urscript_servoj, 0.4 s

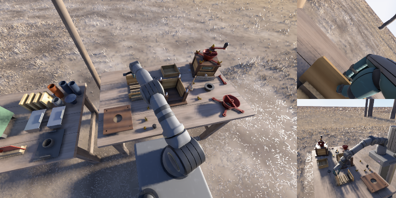R joints -18 67 -14 48 5 27 13, 715 124 883, 6 0 -100, 100 0 6, 2, tips 13 32 104, 17 46 105, 4 47 105. Torso joints 563. Base. Head -11 54. Camera 12 145 1526, 57 -12 -81, -20 -98 0
servoj([-0.3105, 1.1630, -0.2459, 0.8406, 0.0905, 0.4654, 0.2234])
rq_move(247)
set_thumb([0.013, 0.032, 0.104])
set_index([0.017, 0.046, 0.105])
set_middle([0.004, 0.047, 0.105])
set_torso([0.563])
set_base([0.000, 0.000, 0.0000])
set_head([-0.2002, 0.9481])

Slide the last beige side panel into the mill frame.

servoj([-0.3100, 1.1619, -0.2454, 0.8413, 0.0905, 0.4655, 0.2225])
rq_move(255)
set_thumb([0.013, 0.042, 0.102])
set_index([0.017, 0.040, 0.103])
set_middle([0.004, 0.045, 0.104])
set_base([0.000, 0.000, 0.0004])
set_head([-0.2001, 0.9451])
